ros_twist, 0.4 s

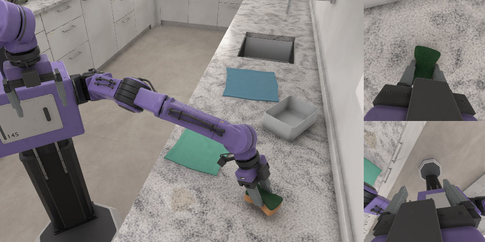R 353 71 335, 0 0 -100, 0 -100 0, 94. L 681 573 50, 40 25 -88, 38 -92 -8, 45. Camera 1043 113 744, -70 36 -61, 46 89 0

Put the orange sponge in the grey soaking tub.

right_twist: {linear: {x: 0.000, y: 0.000, z: 0.000}, angular: {x: 0.00, y: 0.00, z: 0.00}}
right_gripper: {position: 0.094}
left_twist: {linear: {x: -0.129, y: 0.181, z: 0.086}, angular: {x: 0.20, y: -0.12, z: 0.17}}
left_gripper: {position: 0.042}
